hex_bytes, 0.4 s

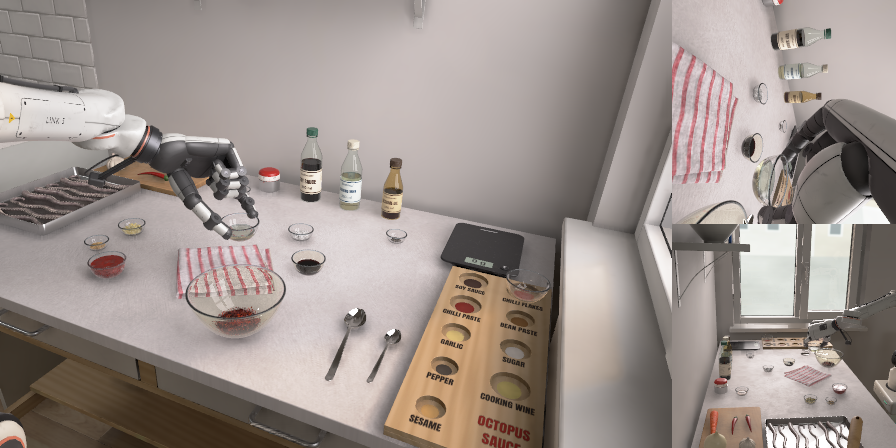R -166 411 853, 65 71 -26, 40 -3 92, 44, tips 21 22 177, 22 109 178, 9 64 89, -15 60 80, -31 60 72. Base. Camera 568, 2 44 90, 100 -5 0

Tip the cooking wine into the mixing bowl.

70753FA7B8788F486CCA4800800800800800800800800800800800800800800800800800800
